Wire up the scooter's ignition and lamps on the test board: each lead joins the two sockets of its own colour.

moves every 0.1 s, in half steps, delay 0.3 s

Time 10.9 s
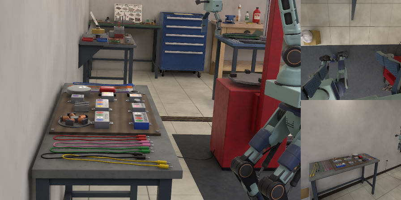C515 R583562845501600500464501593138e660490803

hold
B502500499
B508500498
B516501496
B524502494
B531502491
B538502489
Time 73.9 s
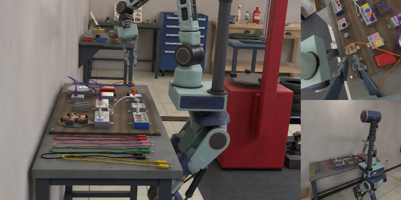C515 R482592770518586452402521501018e535488766

R490504539526524484500
R490504535522520486500
R491504529517516488500
R494504521513512491500
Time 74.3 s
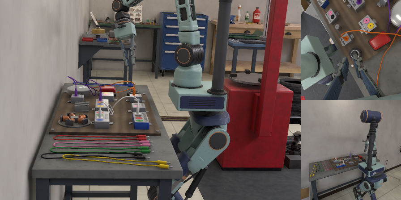C515 R480593779523591465408532523018e532489767

R497502514511508495500
hold
hold
hold
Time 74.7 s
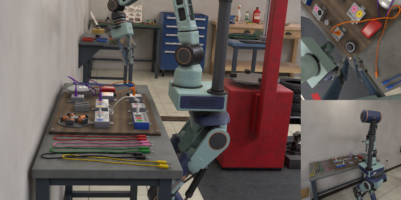C515 R478594786528592474415536539018e529490769

R501506506506500499500
R501510514515500495500
R498514520522498496500
R495516526528498497500
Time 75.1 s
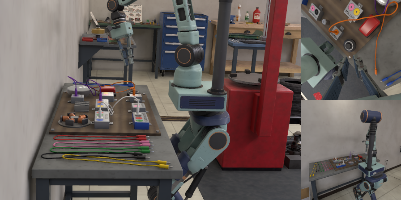C515 R478594787528593476416536541018e529490769

R497516530533500495500
R497520532535498493500
R497522532535498493500
R499522532535498495500
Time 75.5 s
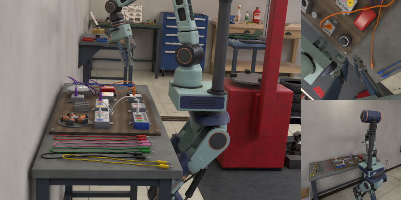C515 R478597791531595491417531546018e528490768

R497520532537498496500
R497522532537498496500
R497522532535498495500
R499522532535498493500
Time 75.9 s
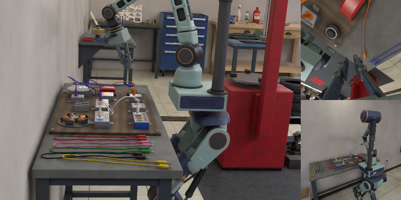C515 R477601798535592515418523552018e525491767

R497532530537498494500
R495540526535498495500
R498552520528498497500
R499562512522498498500
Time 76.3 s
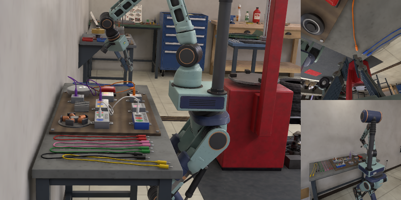C515 R477606805538583540417512555018e517493766

R499556506516500498500
R500540502510500499500
R500520500
hold
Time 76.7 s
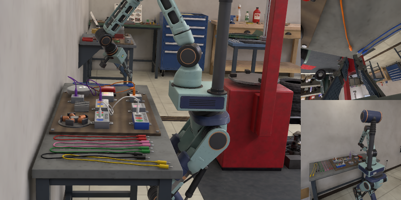C515 R476617810540571558417502556018e503499765

hold
R509512511
R516524522
R517528528
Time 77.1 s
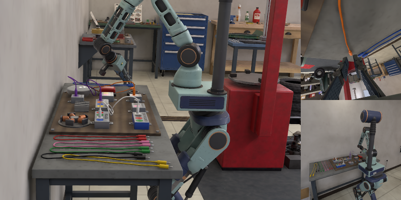C515 R476622810541568561417500556018e498503765

R516526524
R514524520e490508517
R512522517
R511520515
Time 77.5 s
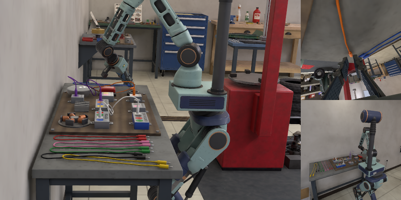C515 R479626814541568561417500556018e496504766

R507516511
R503508506
R502504502
R502504502500500500482
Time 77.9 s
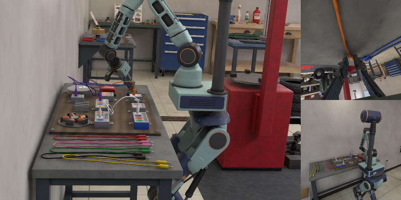C515 R482631818541568561417500556018e494506769

hold
hold
hold
hold
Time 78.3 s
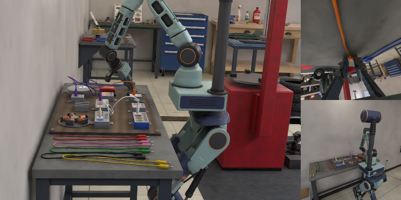C515 R482632818541568560417500556016e494506769

hold
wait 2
R500480502502506504500
R500454502503510510500
R502426500504516517500
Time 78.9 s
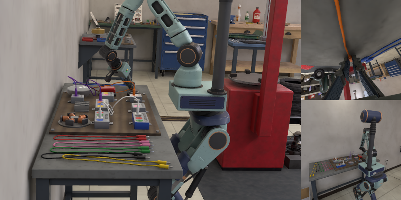C515 R482632818541568561417500556010e494506769

R504410498506520519500
R502400498508522521500
R503398494508524521500
R499408486508526523500
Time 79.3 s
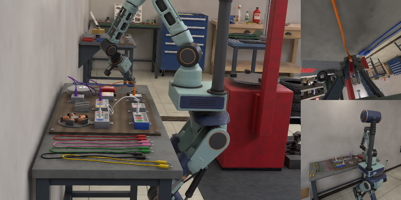C515 R482623818540570559421493561010e502500768

R496424476508526523500
R492444463510526523500
R489466453510526523500
R486484444510528525500
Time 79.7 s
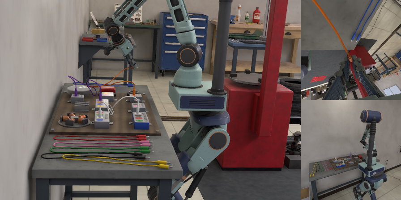C515 R483602817537574556436477573010e520492764

R486494438508528525500
R487498434508526525500
R485500434508526525500
R485500434508526525500
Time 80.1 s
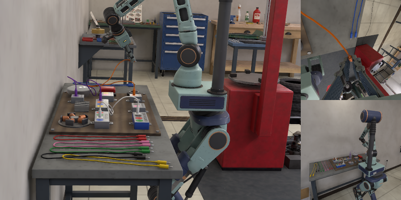C515 R480593807534576555458461582010e528489760

R484500436508526525500
R484500436508526525500
R483500434507526527500
R485500434507526527500
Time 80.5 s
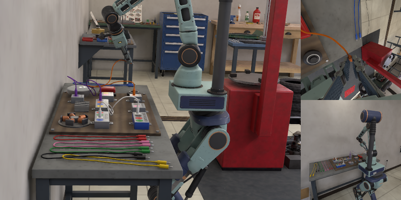C515 R477593793530579553483449584010e529489758

R485500434508526525500
R485500434506528525500
R483500434508528525500
R484500436508526525500
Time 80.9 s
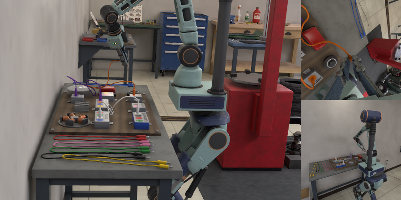C515 R473593779525581554510443582010e529489755

R483500434507526527500
R484500436507526527500
R482502436508526525500
R482502436508526525500
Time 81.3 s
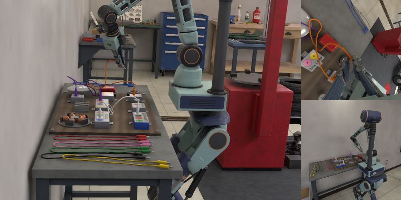C515 R470592764520582554537442573010e526490752

R483500434508526525500
R483500434508526525500
R482500436508526525500
R482500436507526527500
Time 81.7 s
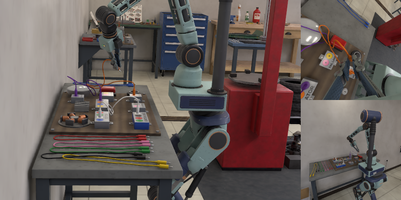C515 R466593750515581556561448560010e522491748

R482500436508526525500
R482500436508528525500
R482500436510528525500
R482500436509526527500e470526463
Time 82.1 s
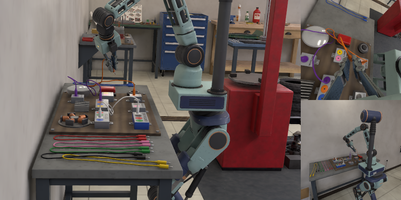C515 R462592736510580559580458542010e516494742

R482502438507524527500
R482504440508526525500
R482512440508526525500
R483540448508524523500
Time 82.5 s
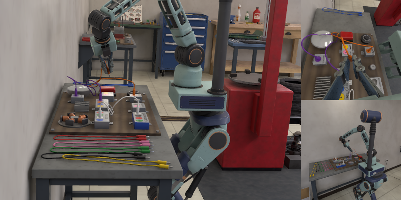C515 R458592721507578563594473522010e509500733

R488568459508522521500
R492580477504514517500
R497578492503508510500
R500558500499504506500
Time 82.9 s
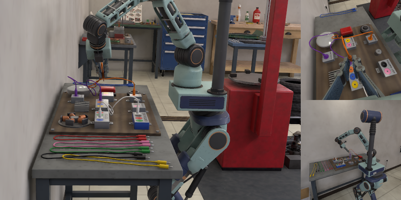C515 R454596709506575566600491502010e503508722

R500540500500502504500
R500520500
hold
hold
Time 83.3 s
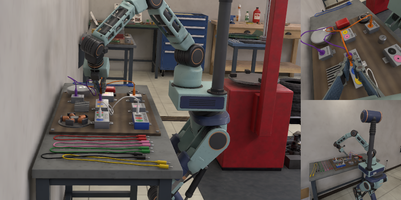C515 R453612706505573568600499494010e498515715

hold
hold
R496502504
R493504507500500498500
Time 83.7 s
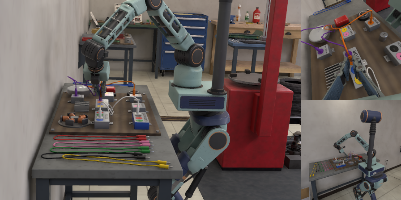C515 R453614706504573568600500493010e498516714

R495506508
R498506504
R500506500
R500508498
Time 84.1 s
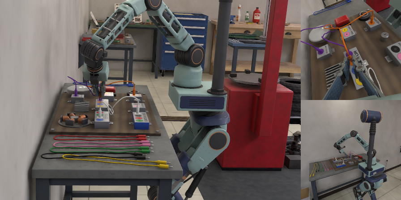C515 R452615707505573568600499493010e497516715

R500510498
R500510500
R500510500
R500514500
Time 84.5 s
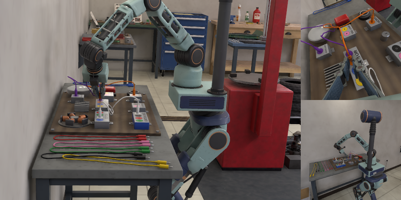C515 R452617707505573568600499493010e497517714

R500516500
R500518500
R500518500
R500522500
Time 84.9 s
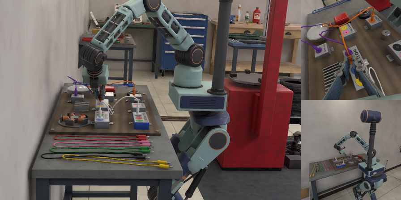C515 R452619707505573568600499493010e496518713

R500524500
R500524500
hold
R500518500
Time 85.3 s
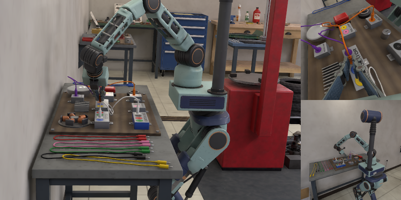C515 R452620707505572569600500493010e496519712

Re491502507
hold
hold
R500508500
R500500500496500500510
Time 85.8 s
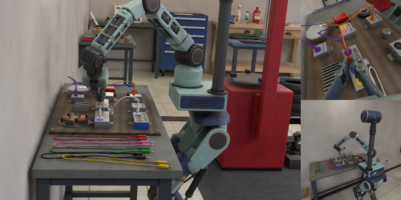C515 R452620707505572570600500493010e495520712

R500498500496500500507
hold
hold
R500498496
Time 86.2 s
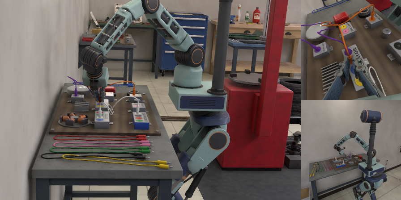C515 R452621707505572569600500493012e495519713

R501480486
R501460474498498498500
R498436464495494493500
R498420462489488489500
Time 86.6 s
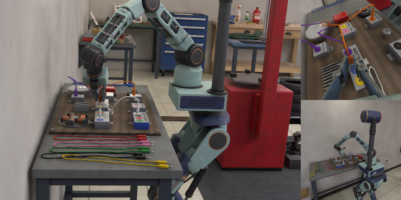C515 R452620707505573568600499493018e495519714

R499412468485482484500
R502414484482480480500
R505434515480478478500
R507460549480476478500
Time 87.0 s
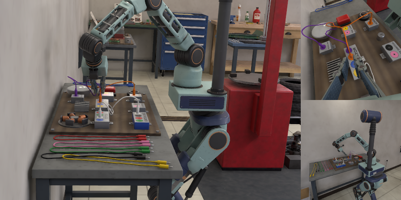C515 R452607699505576565600495498018e498515715

R510482579480476478500
R510498600480478478500
R511504606480478478500e532460582
R511504608480476478500
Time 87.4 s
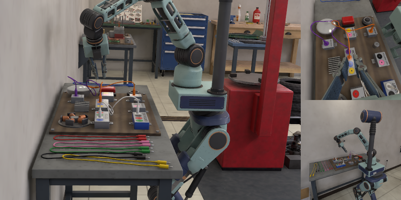C515 R453593702507584554597480517018e503506726

R511504608480476478500
R511504608480478478500
R511504610480478476500
R511504612480476476500
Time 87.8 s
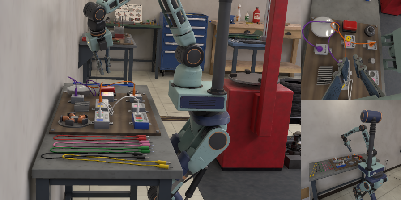C515 R455593724513590542587469538018e511496743

R511506608482476478500
R511506608482476478500
R511504612480476478500
R511506612480476478500
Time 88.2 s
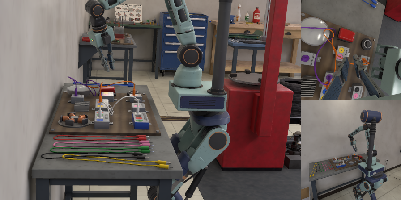C515 R458594748523592530573463557018e517492754

R511506610482476478500
R509506611482474478500
R509506609480474478500
R511508612480476478500
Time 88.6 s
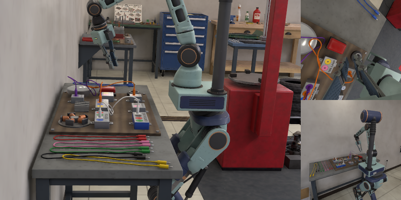C515 R461595772533592521556463574018e516493761

R511508610482476478500
R511506608482476478500e460534558
R511506610482476478500
R511510612480476478500
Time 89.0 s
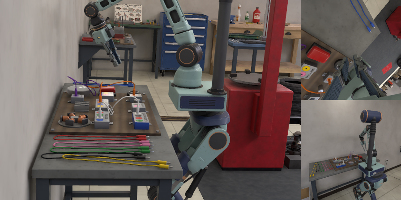C515 R463597796545588513535468588018e509497770

R509514607480474478500
R508522599482476478500
R508544583482476478500
R505568569482476480500
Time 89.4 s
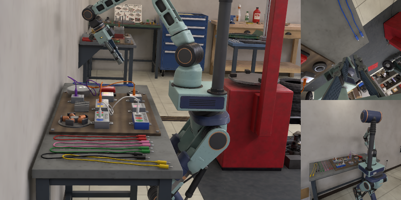C515 R465598820557581509515479597018e500506784

R500580540485480484500
R499580514491486489500
R498566502495490491500
R498548500496492496500
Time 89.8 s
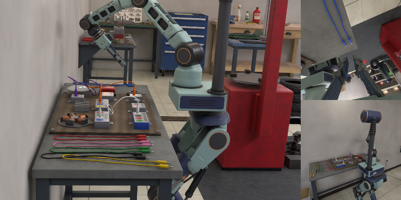C515 R467607839568573508495494600018e490520796

R498524500
hold
R500500498500500500500
hold
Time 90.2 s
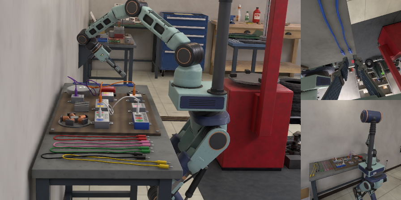C515 R467622841573568509487500599018e484530799

hold
R512512503
R524524504500498502500
R530530505
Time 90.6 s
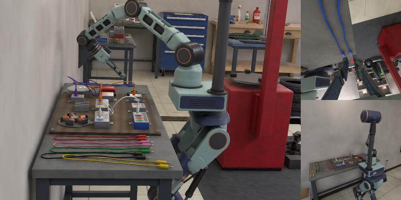C515 R467622841573568510486500599018e483530799

R526526505502498500500e511494509
R522524504
R518522504
R516520502
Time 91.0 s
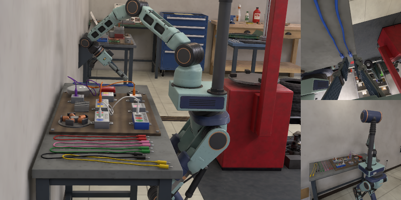C515 R471627841572569510486500599018e485529800

R514516501
R508508501
hold
R502506500500500500483
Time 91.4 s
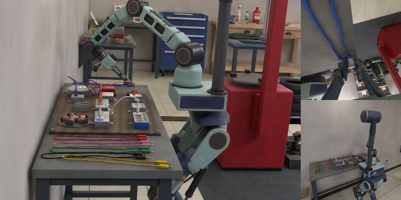C515 R475631842572568511485499599018e486530802

hold
R502504502
R502504504
hold
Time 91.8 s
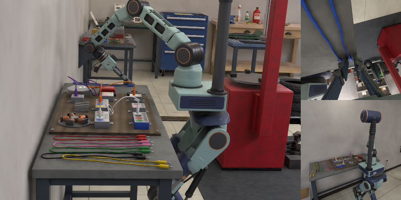C515 R476632842572568511485500599016e486529802

hold
R502482502502500504500
R502454502501504508500
R502426500503506514500
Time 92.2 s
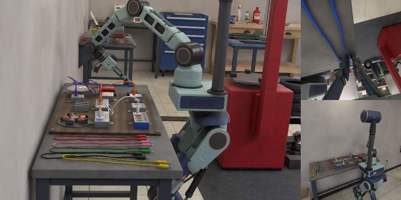C515 R476632842572568511485500599010e486529802

R502410498504506517500
R500398496504508517500
R499396490506510517500
R495402471508512521500
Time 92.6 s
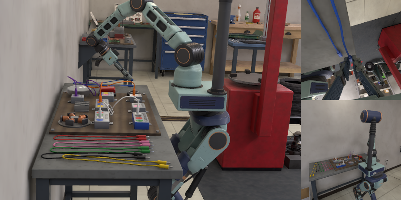C515 R477623842568573511487497599010e491521800

R491416445508514525500
R484440420507514529500
R478466403507514529500
R474486395507514527500
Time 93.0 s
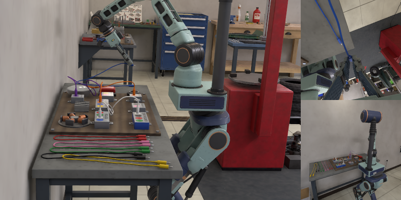C515 R476601839557581510495491599010e504506791

R473494393507512527500
R475498393505512527500
R475498391505512527500
R474498395506512525500
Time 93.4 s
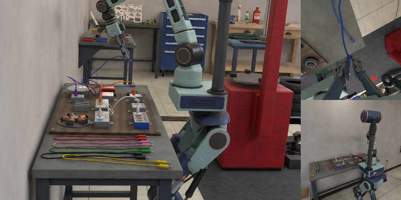C515 R472593820540591511508484598010e517495777

R474498395506512525500
R475498391505514527500
R475498393507512527500
R475498393507512527500
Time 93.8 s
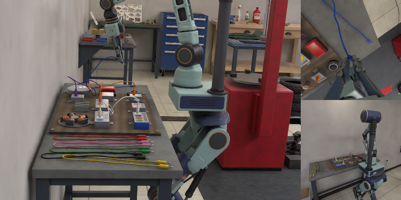C515 R466592797523596515520481596010e528489766

R475498391505512527500
R478498395506512525500
R479500391505512527500
R483500390507514527500
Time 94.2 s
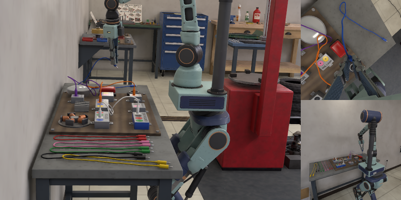C515 R461592773504598520533480592010e538487758

R489500390507514529500
R493500393505512529500
R499500391505514529500
R501500390507516529500
